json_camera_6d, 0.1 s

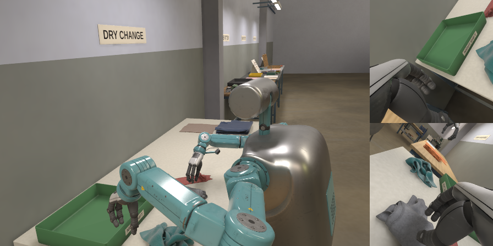R 46 286 1448, -9 100 4, -51 -1 -86, 30, tips 15 24 125, 21 69 126, 4 69 126. L -164 286 803, 6 96 26, 73 14 -67, 50, tips 15 -15 125, 21 -79 125, 4 -79 125. Base. Camera 1539, -5 -96 -26
{"right": {"position": [0.046, 0.286, 1.448], "rotation": [0.857, 0.099, -0.506, -0.507, -0.010, -0.862], "gripper": 0.030, "thumb": [0.015, 0.024, 0.125], "index": [0.021, 0.069, 0.126], "middle": [0.004, 0.069, 0.126]}, "left": {"position": [-0.164, 0.286, 0.803], "rotation": [0.677, -0.229, 0.699, 0.734, 0.136, -0.666], "gripper": 0.050, "thumb": [0.015, -0.015, 0.125], "index": [0.021, -0.079, 0.125], "middle": [0.004, -0.079, 0.125]}, "base": [0.000, 0.000, 0.000]}

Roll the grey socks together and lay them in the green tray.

{"right": {"position": [0.053, 0.300, 1.447], "rotation": [0.845, 0.101, -0.526, -0.527, -0.019, -0.850], "gripper": 0.040, "thumb": [0.015, 0.019, 0.125], "index": [0.021, 0.074, 0.126], "middle": [0.004, 0.074, 0.126]}, "left": {"position": [-0.164, 0.286, 0.803], "rotation": [0.675, -0.229, 0.701, 0.735, 0.136, -0.664], "gripper": 0.050, "thumb": [0.015, -0.014, 0.125], "index": [0.021, -0.079, 0.125], "middle": [0.004, -0.079, 0.126]}, "base": [0.000, 0.000, 0.000]}
